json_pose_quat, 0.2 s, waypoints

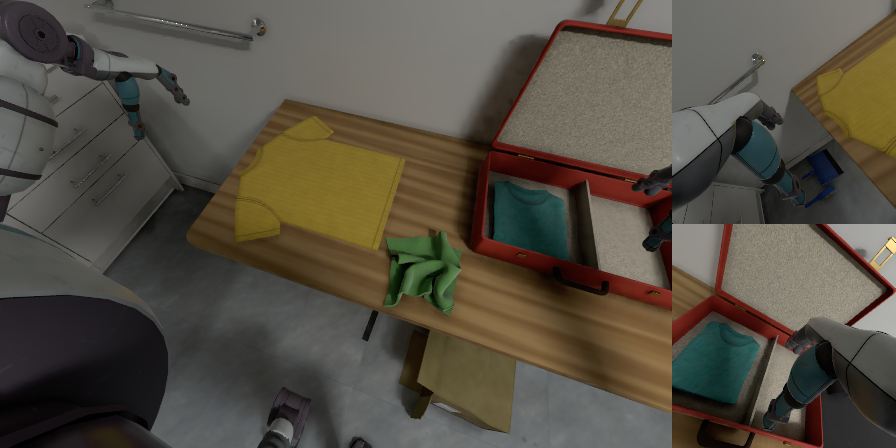R 710 -378 184, 0 0 -100, 100 0 0, 119, tips 21 -14 152, 30 130 154, 6 130 155. L 526 658 192, 0 0 -100, -100 0 0, 119, tips 21 13 152, 30 -130 154, 6 -130 154. Base. Head 25 58. Camera 178 30 628, 48 23 -85, 43 -90 0
{"right": {"position": [0.710, -0.378, 0.184], "rotation": [0.000, -0.707, -0.707, 0.000], "gripper": 0.119, "thumb": [0.021, -0.014, 0.152], "index": [0.030, 0.130, 0.154], "middle": [0.006, 0.130, 0.155]}, "left": {"position": [0.526, 0.658, 0.192], "rotation": [0.000, -0.707, 0.707, 0.000], "gripper": 0.119, "thumb": [0.021, 0.013, 0.152], "index": [0.030, -0.130, 0.154], "middle": [0.006, -0.130, 0.154]}, "base": [0.000, 0.000, 0.000], "head": [0.443, 1.010]}

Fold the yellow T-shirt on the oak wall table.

{"base": [0.003, 0.034, 0.020]}
